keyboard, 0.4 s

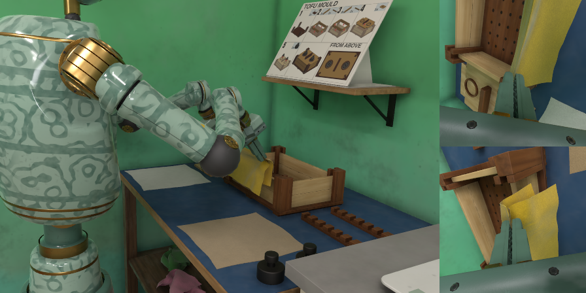R 131 321 1223, 53 81 27, -72 59 -36, 2. L 44 320 1401, 53 81 26, -72 59 -36, 2. Base. Camera 1307, 1 23 97, 100 -2 0

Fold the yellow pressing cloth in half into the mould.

R> d37 r35 w16 i2 l5 x2 L> d37 r34 w16 i3 l5 x2
